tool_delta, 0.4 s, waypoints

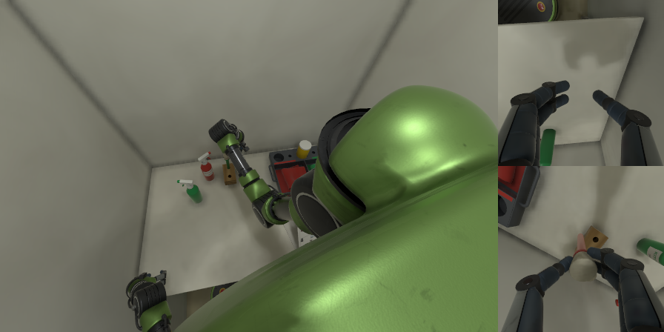R -60 746 545, 0 100 0, -66 0 -75, 19, tips 0 -18 144, 12 17 146, -12 19 146. L -394 889 21, -10 95 31, -99 -10 -4, 34, tips 0 26 146, 12 -25 146, -12 -25 147. Base. Head -38 57. Camera 1781, 0 84 54, 100 0 0

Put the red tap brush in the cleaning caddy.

R571362497500499489485t500523490i500482493m500480492 L500499500500500500500t500500500i500500500m500500500
